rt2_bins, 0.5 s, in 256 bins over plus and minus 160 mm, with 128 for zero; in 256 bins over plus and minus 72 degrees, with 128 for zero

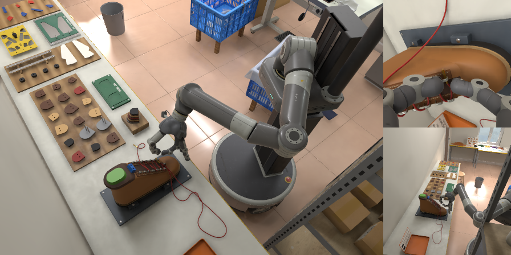R 662 208 122, 49 39 -78, -83 -7 -56, 8, tips 0 -17 158, 30 125 157, 0 15 160, -30 122 159. Base. Camera 701 771 1128, -16 -55 -82, -98 21 5

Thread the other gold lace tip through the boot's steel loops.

0 131 129 125 120 125 140 241 128 128 128 128 128 128 128 128 128 128 128 128 128 128 128
